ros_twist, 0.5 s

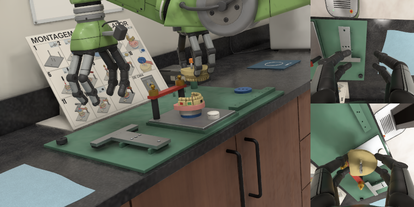R 465 -18 135, 0 0 -100, -88 48 0, 59, tips 18 -38 147, 18 37 146, -18 37 146, -18 -38 146. L 464 300 149, 0 0 -100, -3 100 0, 53, tips 18 35 146, 18 -35 147, -18 -35 147, -18 35 147. Base. Camera -194 808 327, 69 -68 -25, -72 -68 -13

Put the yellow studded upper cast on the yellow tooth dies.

right_twist: {linear: {x: -0.008, y: 0.079, z: -0.026}, angular: {x: 0.01, y: 0.00, z: 0.89}}
right_gripper: {position: 0.044}
right_thumb: {thumb_x: 0.000, thumb_y: 0.000, thumb_z: 0.000}
right_index: {index_x: 0.000, index_y: 0.000, index_z: 0.000}
right_middle: {middle_x: 0.000, middle_y: 0.000, middle_z: 0.000}
right_ring: {ring_x: 0.000, ring_y: 0.000, ring_z: 0.000}
left_twist: {linear: {x: 0.000, y: 0.000, z: 0.000}, angular: {x: 0.00, y: 0.00, z: 0.00}}
left_gripper: {position: 0.053}
left_thumb: {thumb_x: 0.000, thumb_y: 0.000, thumb_z: 0.000}
left_index: {index_x: 0.000, index_y: 0.000, index_z: 0.000}
left_middle: {middle_x: 0.000, middle_y: 0.000, middle_z: 0.000}
left_ring: {ring_x: 0.000, ring_y: 0.000, ring_z: 0.000}
cmd_vel: {linear: {x: 0.000, y: 0.000}, angular: {z: 0.000}}
